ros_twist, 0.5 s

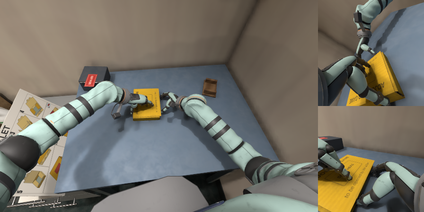R 505 -170 799, 18 62 -76, 96 -28 -1, 71, tips 13 -3 104, 18 81 105, 3 81 105. L 493 -79 817, 5 -16 -99, -6 99 -16, 63, tips 15 15 100, 13 -85 105, 5 -37 62. Base. Head -17 50. Camera 112 -23 1390, 54 -19 -82, -29 -96 3

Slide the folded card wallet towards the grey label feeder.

right_twist: {linear: {x: 0.031, y: 0.021, z: 0.000}, angular: {x: 0.00, y: 0.00, z: 0.00}}
right_gripper: {position: 0.072}
right_thumb: {thumb_x: 0.000, thumb_y: 0.005, thumb_z: 0.002}
right_index: {index_x: 0.000, index_y: 0.000, index_z: 0.000}
right_middle: {middle_x: 0.000, middle_y: 0.000, middle_z: 0.000}
left_twist: {linear: {x: 0.030, y: 0.022, z: 0.000}, angular: {x: -0.01, y: 0.00, z: 0.00}}
left_gripper: {position: 0.050}
left_thumb: {thumb_x: 0.002, thumb_y: -0.001, thumb_z: 0.002}
left_index: {index_x: 0.000, index_y: 0.000, index_z: 0.000}
left_middle: {middle_x: 0.000, middle_y: 0.000, middle_z: 0.000}
cmd_vel: {linear: {x: 0.000, y: 0.000}, angular: {z: 0.000}}
head: {pan: 0.00, tilt: 0.00}
